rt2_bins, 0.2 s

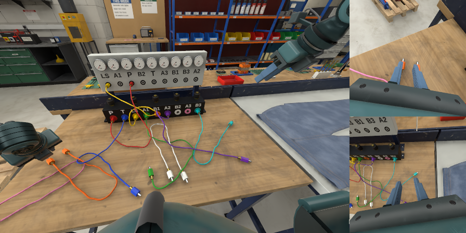R 459 -372 301, 51 13 -85, 25 -97 1, 32. L 436 430 70, 41 46 -79, 77 -64 2, 26. Base. Camera 114 -12 450, 77 -11 -63, -15 -99 0

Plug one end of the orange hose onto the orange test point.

0 128 128 128 128 128 128 180 125 131 119 128 128 129 194 128 128 128
